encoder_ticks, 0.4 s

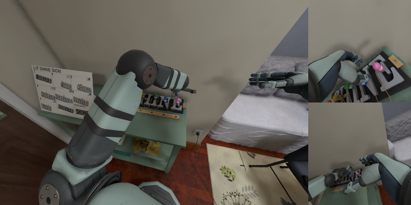R joints 146 61 68 110 35 -24 27, 487 -126 385, -1 95 -31, 96 -8 -26, 81, tips 13 -10 103, 18 89 104, 3 90 105, -11 90 102. L joints 133 -7 18 83 31 -13 18, 640 134 103, 5 2 -100, -93 -36 -5, 38, tips 13 -15 104, 20 -65 105, 5 -65 105, -8 -34 52. Torso joints 683. Base. Camera 127 33 558, 62 31 -72, 44 -90 0
3714,2748,2818,3294,2446,1775,2358,81,13,-10,103,18,89,104,3,90,105,-11,90,102,3564,1969,2252,2987,2401,1899,2257,38,13,-15,104,20,-65,105,5,-65,105,-8,-34,52,683,0,0,2048

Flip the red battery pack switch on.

3713,2748,2817,3293,2446,1775,2357,81,13,-10,103,18,89,104,3,90,105,-11,90,102,3652,2051,2188,3208,2396,2122,2275,35,13,-16,105,20,-64,105,5,-63,105,-8,-34,55,683,0,0,2048
